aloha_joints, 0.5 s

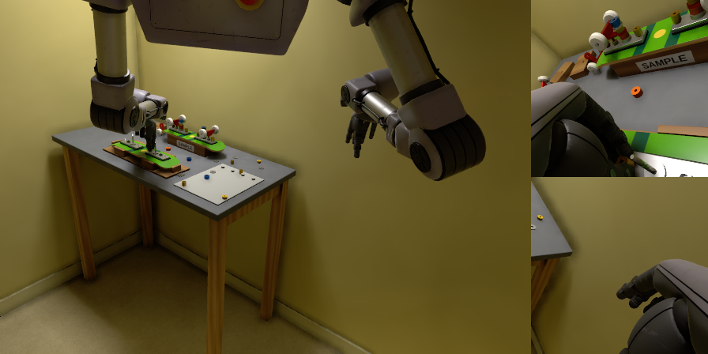R joints -36 30 139 9 -65 24, 306 -329 1006, 0 0 -100, 100 0 0, 96, tips 15 -12 123, 26 105 124, 5 106 125, -16 106 122, -40 102 103. L joints 8 9 76 2 -48 13, 523 363 845, 0 0 -100, -98 -20 0, 4, tips 14 -37 124, 21 -56 125, 5 -56 126, -12 -43 56, -28 -40 51. Torso joints 764. Base. Camera -693 -130 1348, 90 4 -43, 9 -99 8
[0.133, 0.161, 1.333, 0.028, -0.834, 0.219, 0.04, 0.014, -0.037, 0.124, 0.021, -0.056, 0.125, 0.005, -0.056, 0.126, -0.012, -0.043, 0.056, -0.028, -0.040, 0.051, -0.622, 0.517, 2.429, 0.164, -1.128, 0.427, 1.00, 0.015, -0.012, 0.123, 0.026, 0.105, 0.124, 0.005, 0.106, 0.125, -0.016, 0.106, 0.122, -0.040, 0.102, 0.103, 0.764, 0.000, 0.000, 0.000]

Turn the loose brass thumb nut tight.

[0.133, 0.180, 1.335, 0.106, -0.827, 0.120, 0.00, 0.020, -0.071, 0.107, 0.020, -0.039, 0.117, 0.005, -0.038, 0.115, -0.012, -0.043, 0.056, -0.027, -0.039, 0.051, -0.622, 0.516, 2.429, 0.164, -1.129, 0.426, 1.00, 0.015, -0.012, 0.123, 0.026, 0.105, 0.124, 0.005, 0.106, 0.125, -0.016, 0.106, 0.122, -0.040, 0.102, 0.103, 0.764, 0.000, 0.000, 0.000]
